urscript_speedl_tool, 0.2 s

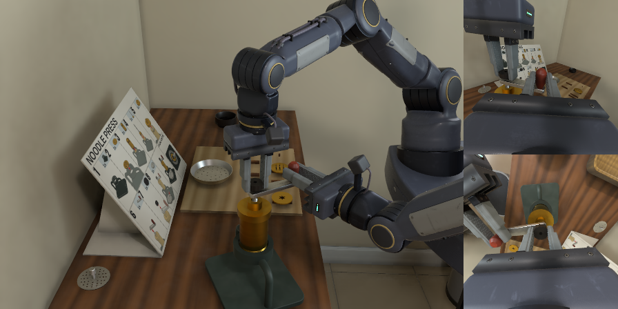R 44 466 708, 0 100 0, -93 0 -37, 27. L 122 460 739, -65 0 76, 76 -1 65, 21. Base. Camera 731, 0 50 87, 100 0 0

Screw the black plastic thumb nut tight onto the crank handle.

speedl(in_tool([0.000, -0.004, 0.000, 0.02, 0.03, 2.11]), a=5) # right
rq_move(216) # right
speedl(in_tool([0.000, 0.000, 0.000, 0.00, 0.00, 0.00]), a=5) # left
rq_move(218) # left
set_base([0.000, 0.000, 0.00])
